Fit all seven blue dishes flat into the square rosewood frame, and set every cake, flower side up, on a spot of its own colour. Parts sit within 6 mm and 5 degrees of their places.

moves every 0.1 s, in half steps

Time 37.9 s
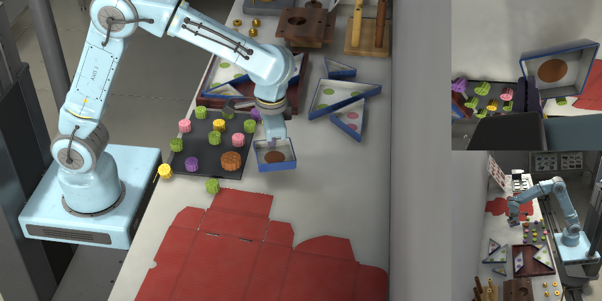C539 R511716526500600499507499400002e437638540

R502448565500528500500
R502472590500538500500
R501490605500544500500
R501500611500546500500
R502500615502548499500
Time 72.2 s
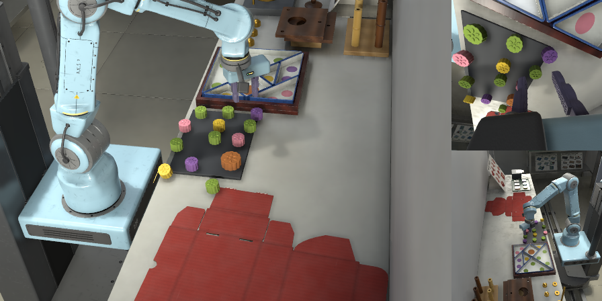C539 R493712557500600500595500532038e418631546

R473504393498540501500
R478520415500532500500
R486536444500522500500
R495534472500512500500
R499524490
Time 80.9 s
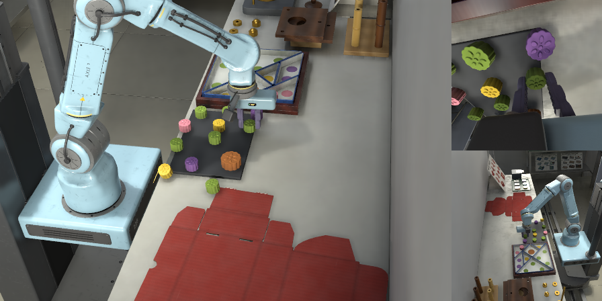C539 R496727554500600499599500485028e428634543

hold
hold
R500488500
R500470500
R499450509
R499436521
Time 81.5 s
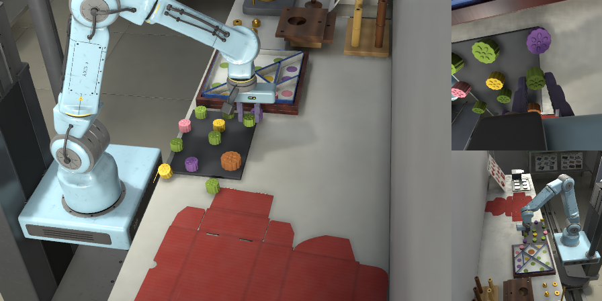C539 R496721555500600499599500484028e425633544

R496450552
R493472582501502502500
R492490604501504502500
R489498615
R490500617502502499500
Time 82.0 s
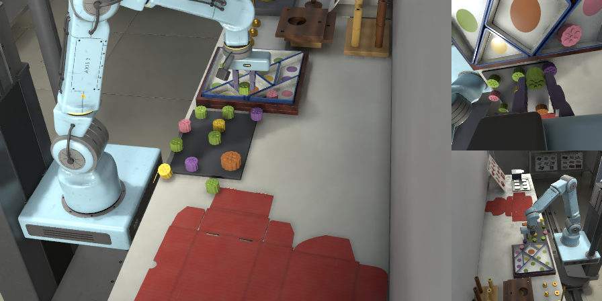C539 R494713574499600499598500483028e424633550

R489500613502504499500
R489500609
R491502602500502500500
R493510580
R495520561500502500500
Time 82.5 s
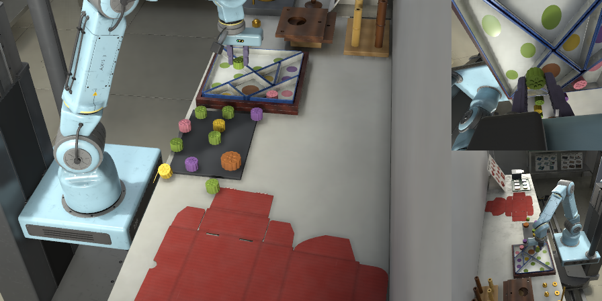C539 R491714606500600499598500480027e432636557

R497522530
R499516511
R501510502
R500506500
hold
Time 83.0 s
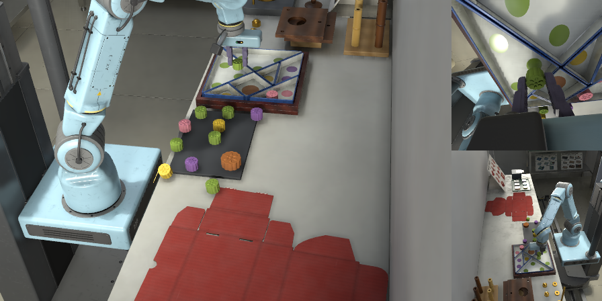C539 R491718610500600499598500480027e435637559

hold
hold
R500512500
R500524500
R502530499
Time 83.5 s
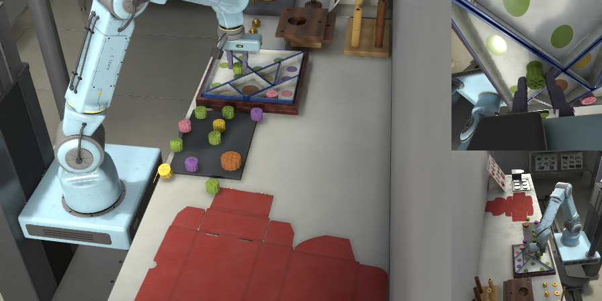C539 R491721610500600499598500480027e436638559

R499530498502500499500
R499520498
R500508500500500500504
hold
hold
hold
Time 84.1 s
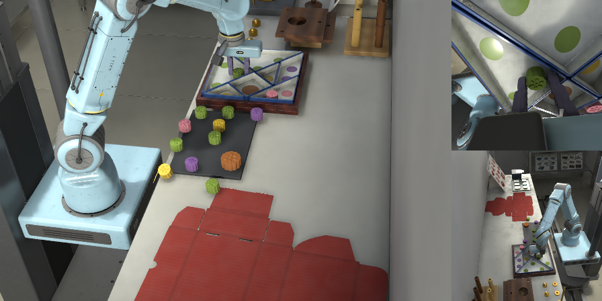C539 R491725610500600500598500480031e438638560

R498486501
R497470499500500500507
R497452490
R497444478
R487458447500502500500
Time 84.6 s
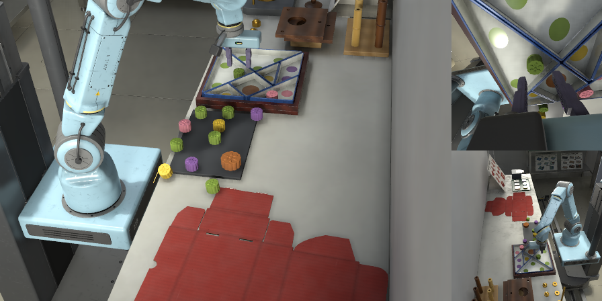C539 R490715607500600500598500480038e432636558

R481484418500504500500
R478496396500504500500
R476498388500504500500
R476498388500504500500
R477502398498504501500
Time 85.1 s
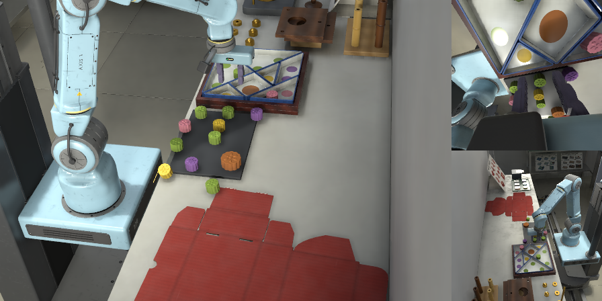C539 R484713580500600500597500476038e415631552

R481516418498504501500
R485526442
R494526468
R499520490
R499512498
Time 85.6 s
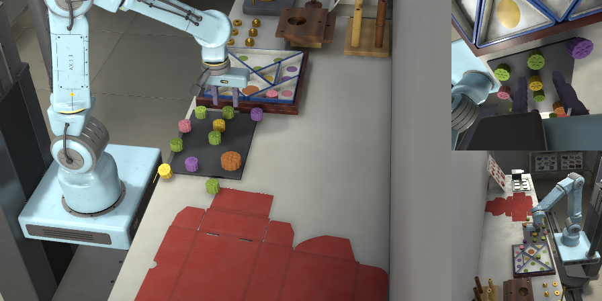C539 R482719566500600500597500474038e411630550

R500506500
hold
hold
hold
R502508508
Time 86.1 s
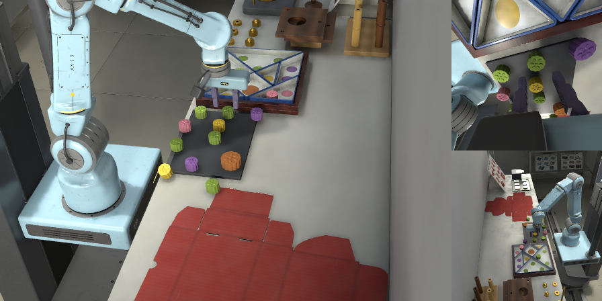C539 R482720566500600500597500474038e412630550

R505516515500502500500
R506528517
R504532511
R506526504
R506512500
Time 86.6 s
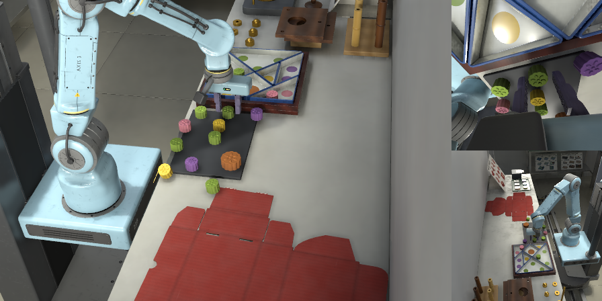C539 R483726569500600500596500473038e418631550

R506506498
hold
R500500500
R500498500500500500489
hold
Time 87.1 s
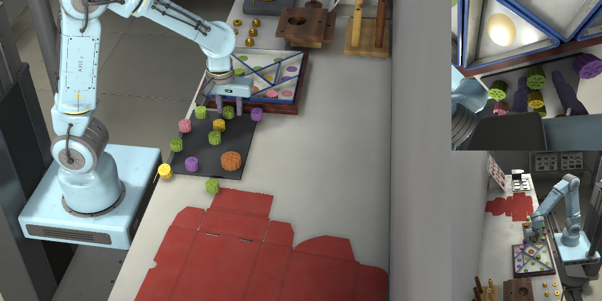C539 R484727569500600500596500474035e419632549

R500500500
hold
hold
hold
R500488500
R501474502
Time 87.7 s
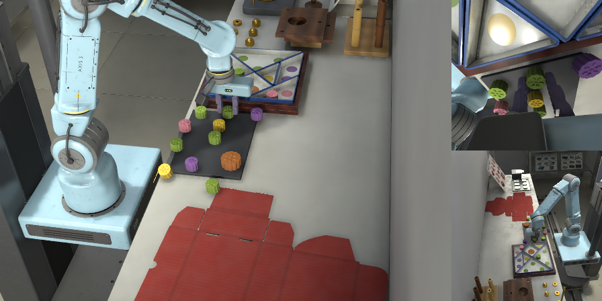C539 R484726569500600500596500474028e418631550

R502452508
R508438516
R518450542500498500500
R531470570
R539488588500496500500
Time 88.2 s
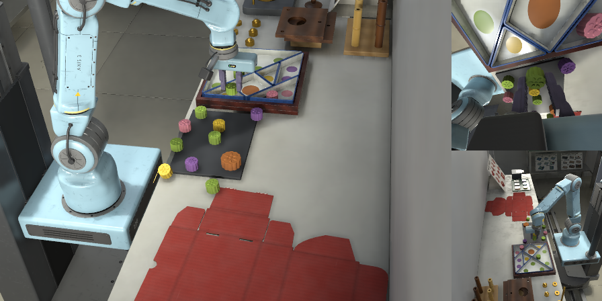C539 R488713578500600500597500474028e418631551

R541498600500496500500
R544502601500496500500
R544502601e581530524
R541502598500496500500
R538502589
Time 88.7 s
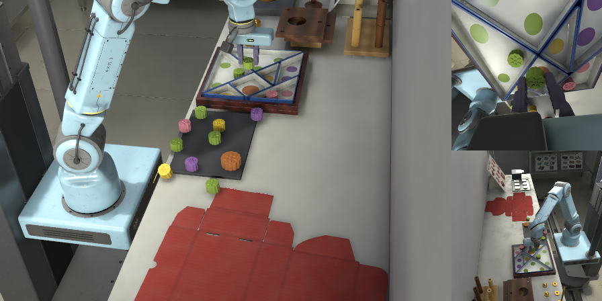C539 R499713606500600499598500478028e439639558

R527510569502498499500
R521520550
R513522527
R505516509
R500510500
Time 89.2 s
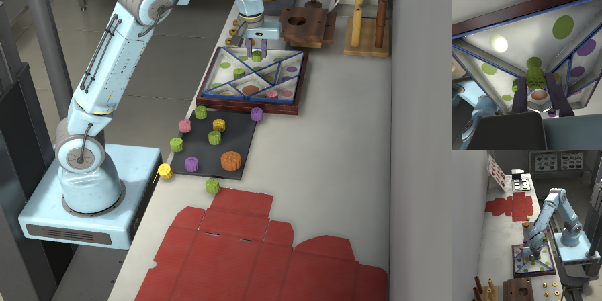C539 R504717618500600500598500479028e448644564

hold
R500502500
hold
hold
hold
R500512500501498502500
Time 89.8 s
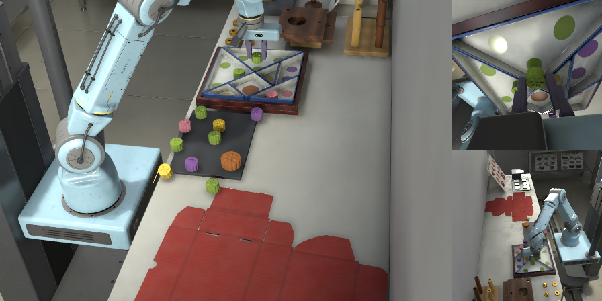C539 R504718618500600500598500479028e448644564

R500522500
R502528499
R500528500
R500520500
R500508500498500501504
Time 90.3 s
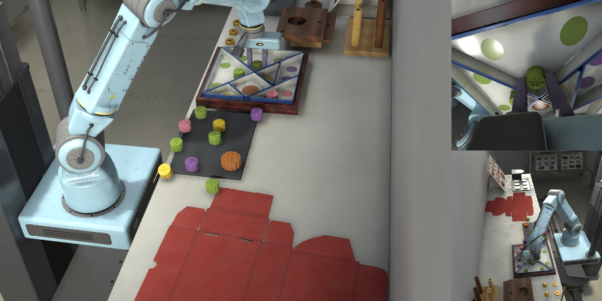C539 R504724618499600500598501480028e450646564

hold
hold
hold
hold
hold
R498486501
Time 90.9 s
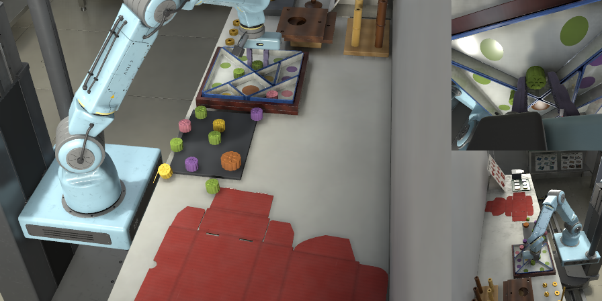C539 R504724618499600499598501480032e450646564

R497470499500500500506
R496450493
R492442482
R480454452
R470478421500498500500
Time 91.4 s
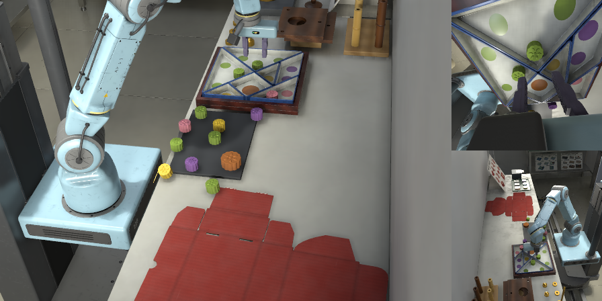C539 R501712610499600499598501480038e443641561

R462492403
R457498394
R455500388500498500500
R456500390
R456500392
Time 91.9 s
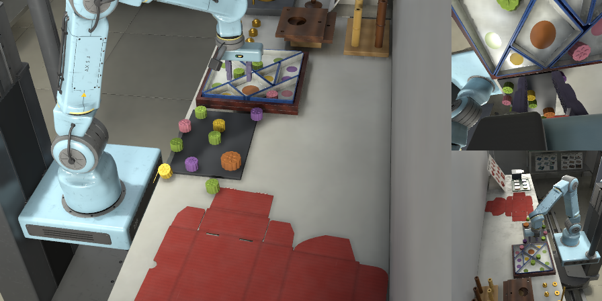C539 R489712580499600500598501481038e422632551

R455500388
R456498390500498500500
R456498390
R459500395
R461506401
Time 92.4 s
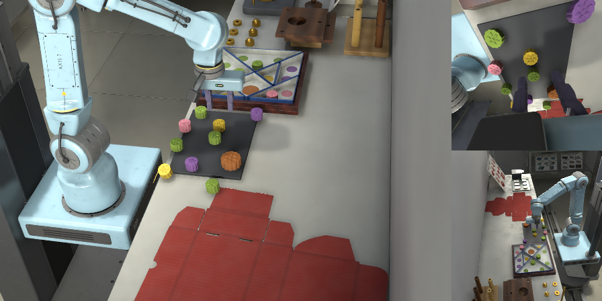C539 R477712550500600500598500482038e404629551

R469520424
R480534452
R492532475
R497522490
R499514498
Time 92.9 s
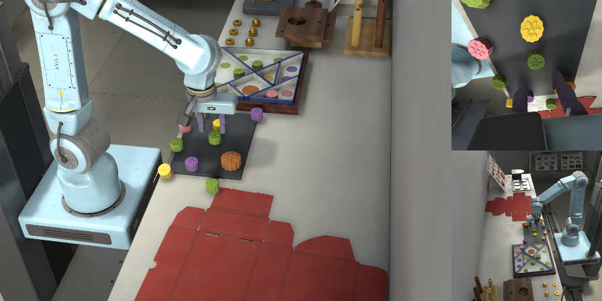C539 R474719541499600500598501482038e403629550

hold
hold
R501500502499498498500
hold
R500500500500500500500
hold
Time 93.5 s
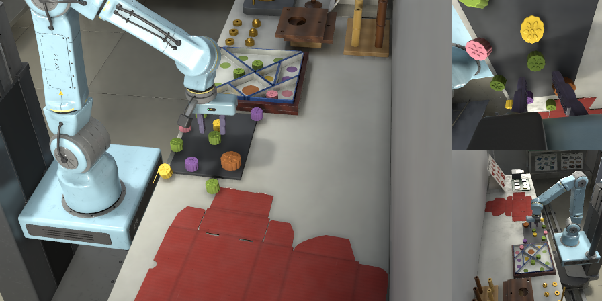C539 R474720541500600500599500483038e403629550

hold
R501508508
R503516516
R504526518
R502532512
